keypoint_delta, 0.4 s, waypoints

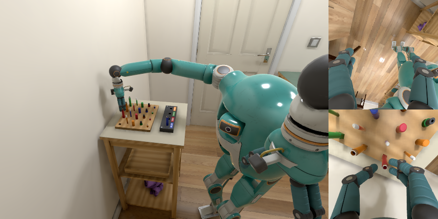R -271 581 900, 0 100 0, 36 0 -93, 25, tips 0 -21 146, 12 20 147, -12 20 147. L 203 322 187, 0 100 0, -26 0 97, 126, tips 0 75 145, 12 -74 147, -12 -74 147. Base. Camera 1525, 0 55 83, 100 1 0

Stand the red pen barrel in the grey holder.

R500517500507499485495499517t500509500i500489499m500492500 L501500500499500500499499500 B500500500
